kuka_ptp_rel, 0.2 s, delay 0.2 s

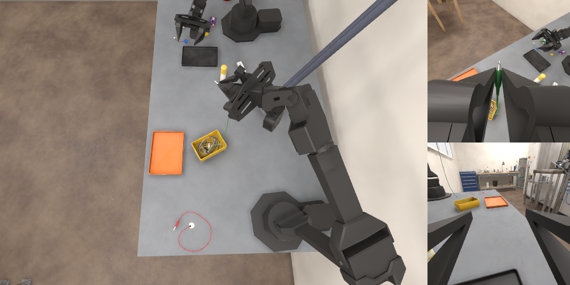R joints 4 3 150 110 76 23, 340 -262 144, 34 94 -6, 94 -34 4, 66. L joints 72 -19 93 154 -59 32, 253 119 387, 57 -55 -60, -70 -72 0, 6. Camera 316 414 847, -5 -31 -95, -99 11 2

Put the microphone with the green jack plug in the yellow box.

L: PTP_REL {A1 -2.91, A2 -0.04, A3 3.19, A4 -1.95, A5 3.27, A6 2.46}
L: GRIP(2.0)
